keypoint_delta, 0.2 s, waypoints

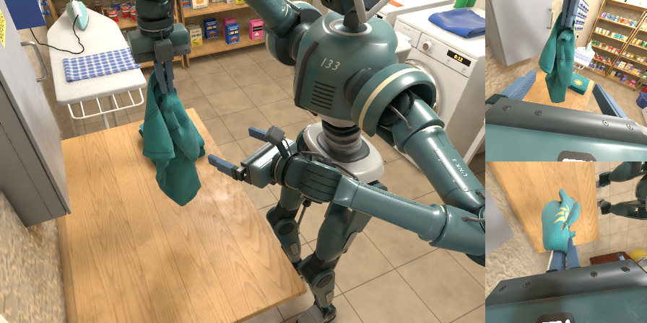R -164 415 692, 0 100 0, 92 0 39, 5. L -18 497 589, -72 18 67, 68 -1 73, 110. Base. Camera 928, 0 68 74, 100 0 0

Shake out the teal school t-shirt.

R499501499503500504496500496 L500500500 B500500500
